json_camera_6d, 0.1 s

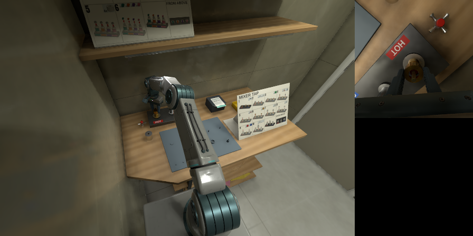R -154 -57 995, 0 70 72, -92 -29 28, 37. Base. Head -17 46. Camera 772, 0 -70 -72
{"arm": {"position": [-0.154, -0.057, 0.995], "rotation": [-0.402, 0.658, -0.637, -0.916, -0.288, 0.280], "gripper": 0.037}, "base": [0.000, 0.000, 0.000], "head": [-0.293, 0.802]}

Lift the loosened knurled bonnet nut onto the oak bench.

{"arm": {"position": [-0.155, -0.079, 0.970], "rotation": [-0.414, 0.655, -0.632, -0.910, -0.297, 0.288], "gripper": 0.027}, "base": [0.000, 0.000, 0.000], "head": [-0.293, 0.802]}
